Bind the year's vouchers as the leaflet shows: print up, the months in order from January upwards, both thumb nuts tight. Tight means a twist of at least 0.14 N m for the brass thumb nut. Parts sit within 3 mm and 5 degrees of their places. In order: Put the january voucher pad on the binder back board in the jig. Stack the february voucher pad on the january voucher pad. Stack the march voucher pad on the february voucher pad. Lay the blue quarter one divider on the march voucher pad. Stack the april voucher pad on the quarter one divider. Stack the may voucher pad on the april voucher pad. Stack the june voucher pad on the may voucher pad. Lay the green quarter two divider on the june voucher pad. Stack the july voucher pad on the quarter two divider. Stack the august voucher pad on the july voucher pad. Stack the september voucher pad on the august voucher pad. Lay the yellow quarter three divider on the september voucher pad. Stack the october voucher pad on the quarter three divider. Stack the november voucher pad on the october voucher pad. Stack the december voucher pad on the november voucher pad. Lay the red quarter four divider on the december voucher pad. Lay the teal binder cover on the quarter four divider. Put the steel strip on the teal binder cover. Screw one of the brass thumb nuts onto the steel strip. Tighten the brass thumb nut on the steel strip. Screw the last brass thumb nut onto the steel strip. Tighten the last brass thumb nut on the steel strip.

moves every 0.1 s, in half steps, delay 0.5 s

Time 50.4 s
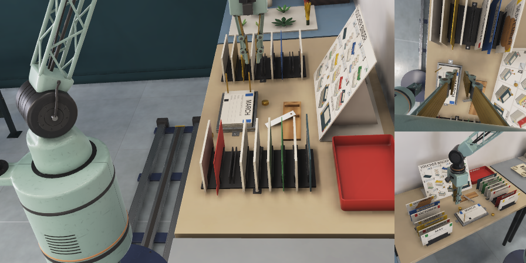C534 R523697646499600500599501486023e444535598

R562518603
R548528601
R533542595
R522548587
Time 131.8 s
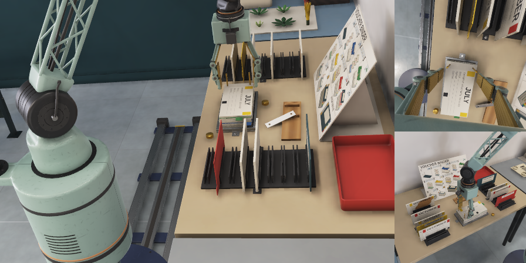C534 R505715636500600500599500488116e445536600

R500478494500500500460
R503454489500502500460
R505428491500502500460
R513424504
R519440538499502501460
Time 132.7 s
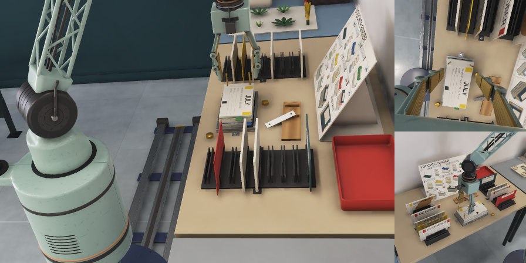C534 R507704634501600501599499487100e440532595

R538504625
R538504622
R535508622
R531518615
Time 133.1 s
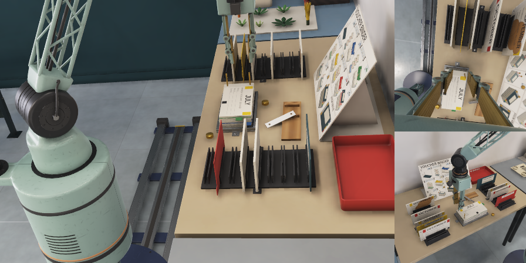C534 R512697650500600499599500486043e439533599

R525530607
R519540596
R516546587
R510542570
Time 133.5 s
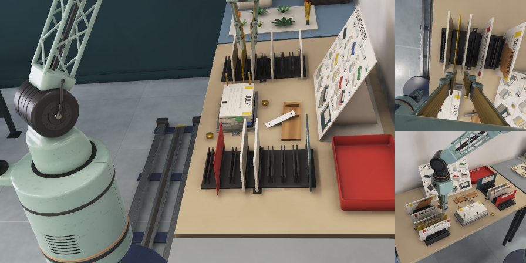C534 R520697675499600498599501486024e445542614

R507532551
R505516527
R502510510
hold
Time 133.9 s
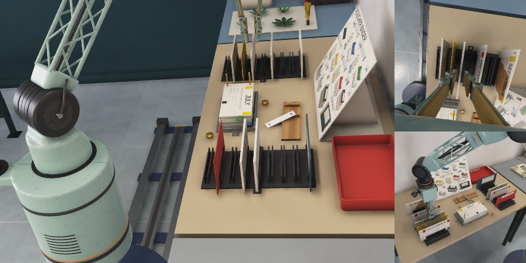C534 R525703696499600498599501486024e451554628

hold
R500500500501500499476
hold
hold
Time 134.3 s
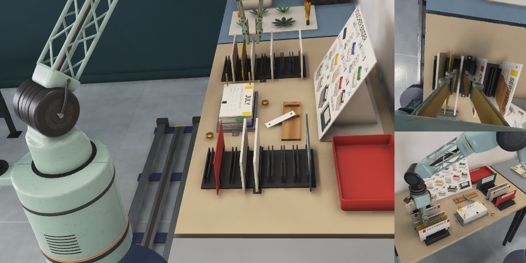C534 R526708705499600499599500486024e454561636

hold
hold
hold
R500496500
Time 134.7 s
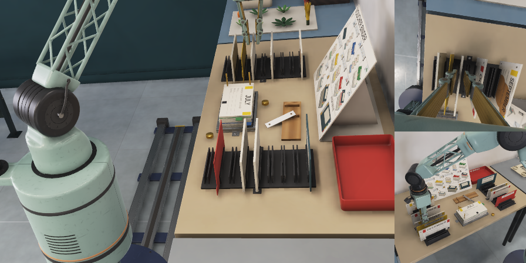C534 R526708705500600500599500486024e454560636

R500476497
R498450493
R497416475
R495394459
R492386448
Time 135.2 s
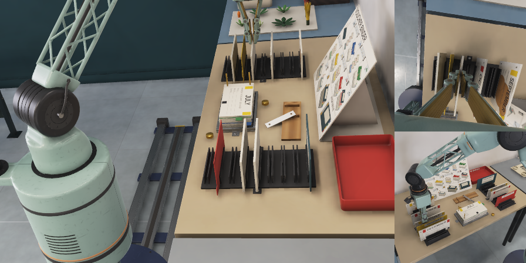C534 R526708705500600500599500486005e454560636

R492394448499502504500
R494426445499512507500
R496458438499524510500
R497490419502542516500
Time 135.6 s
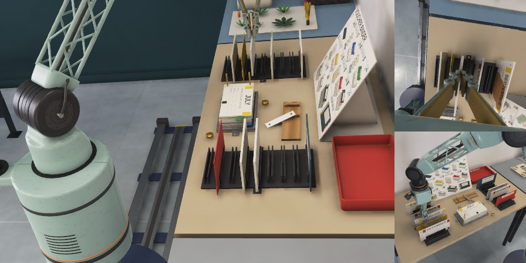C534 R526699703501600500599499486005e451555632

R496502400503556520500
R499506383508566521500
R496506377510570521500
R496506374515572519500
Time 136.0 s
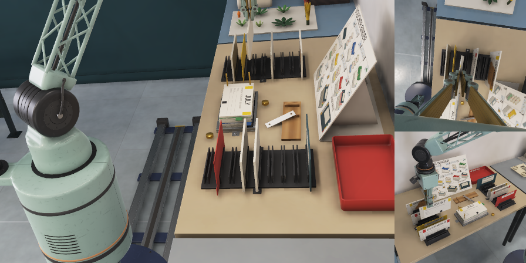C534 R524678692500600502599500483005e444544620

R494506376516572518500
R496506374516572515500
R497506376516572512500
R496504377516570510500
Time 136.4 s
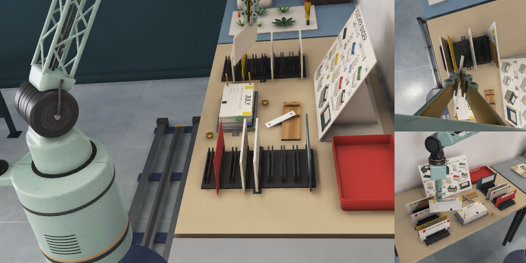C534 R523677673490599507585512449005e445539607

R496506380519568507500
R496514397518560504500
R497526419518548501500
R499550458521530501500
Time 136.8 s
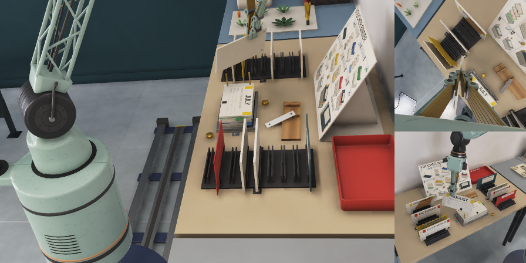C534 R523679648487595527546530417005e444532586

R500570486525514499500
R504576504523504499500
R502564507518500498500
R502550510510500498500
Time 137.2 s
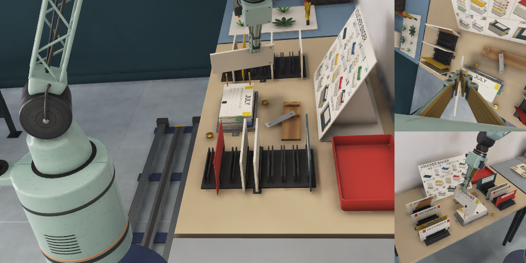C534 R522681624500589546501546411005e437525568

R503540511
R500522508
hold
hold
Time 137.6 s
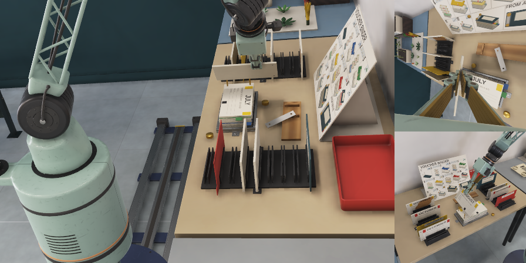C534 R522693619508580560489560421005e447530561

R500500500
R500502500501500499540
R500502500501500499540
R500500500500500500540
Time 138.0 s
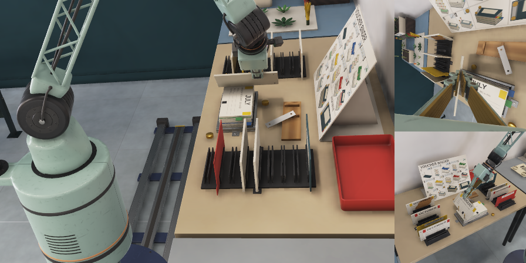C534 R523702621509577564489564424005e456535561

R501500501499500501540
R502500504496500502540
R500508506490500502540
R499514507484500502540
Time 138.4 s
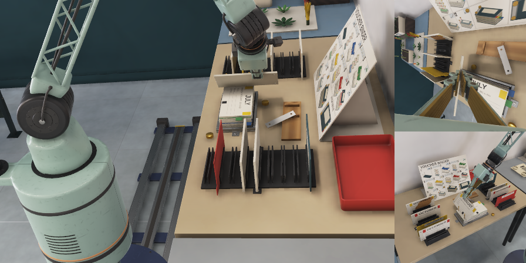C534 R522702621509577563489564424005e455535562

R499526510476500502540
R502534513469500504540
R503540520465500505534
R505544521463500504500
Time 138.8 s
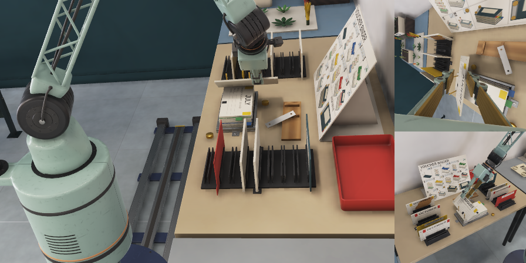C534 R523702621508577563489563423049e455535562

R505542521463500504500
R507532513465500502500
R510522504468498502500
R513518498468498502500
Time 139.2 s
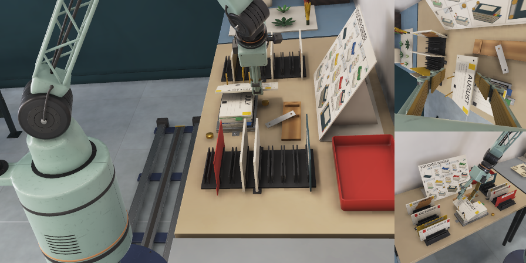C534 R522707623507586551488551415107e454535569

R518518495466498504500
R522518494465498502500
R520514494473498502500
R513506498483500500500
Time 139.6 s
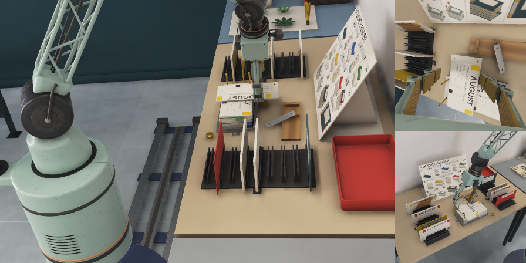C534 R524715626503596529487529405126e456537581

R506502497
hold
hold
hold
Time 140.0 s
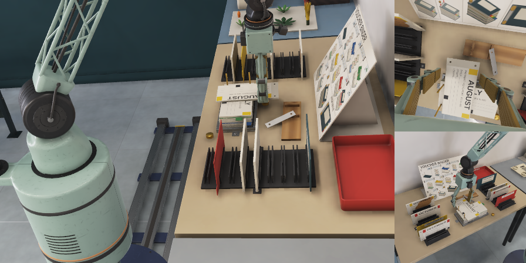C534 R527718625500600508488508401126e459542591

hold
R500500500500500500466
hold
hold
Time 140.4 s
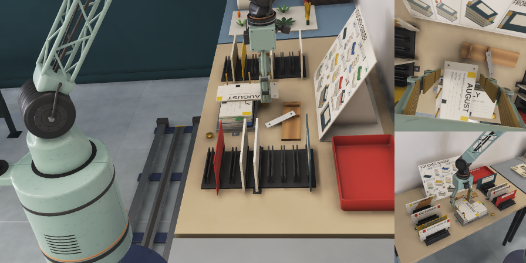C534 R529719625500600500488500401126e460544594

hold
hold
hold
hold
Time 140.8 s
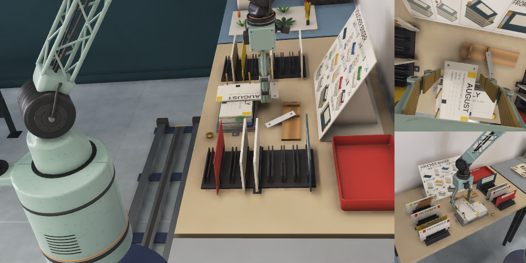C534 R529719625500600500488500401126e460544594

R499488499500496500500
R498468493500490500500
R494442486500480500500
R491426480500466500500
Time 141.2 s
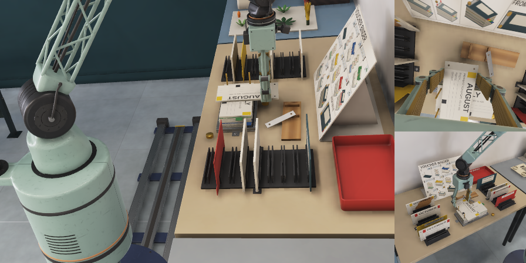C534 R529719625500600500488500401104e460544594

R478434485499448501500
R466462498499434501500
R458490509499426501500
R452500515499422501500
R451502517500420503500
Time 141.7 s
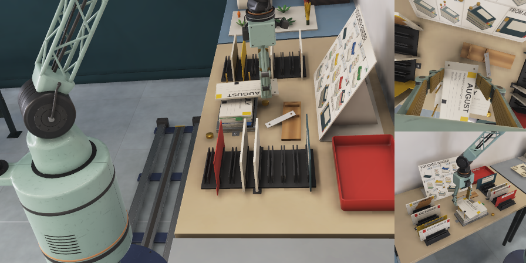C534 R528713624501600500496500400104e456540592

R452502515500420503500
R454502514500422503500
R452502515500424503500
R459502514500436503500
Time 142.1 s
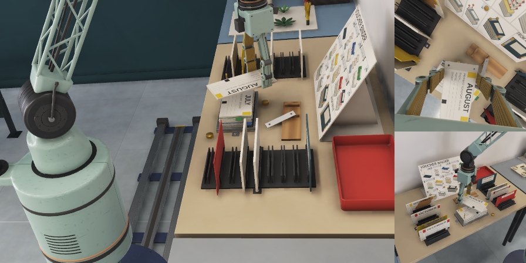C534 R522704623501600500539500408104e447534589

R469500509500450503500
R480500506500466503500
R487500505500478503500
R494500503499488501500
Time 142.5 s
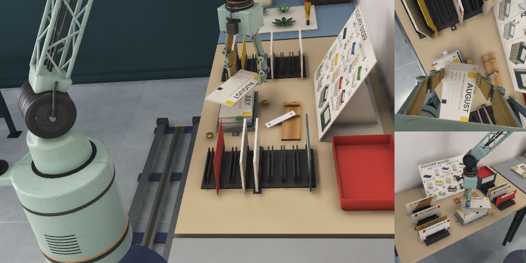C534 R512705626501600500583499445104e442532590

hold
hold
R500500500500500500500
hold
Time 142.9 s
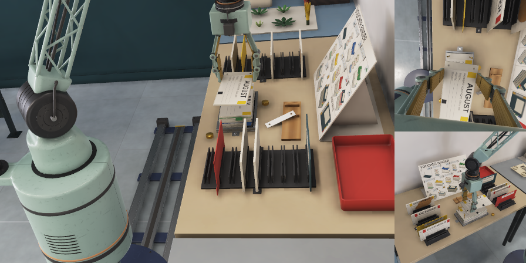C534 R505705628500600500598500480104e438530591

hold
hold
R502498516
R504498528
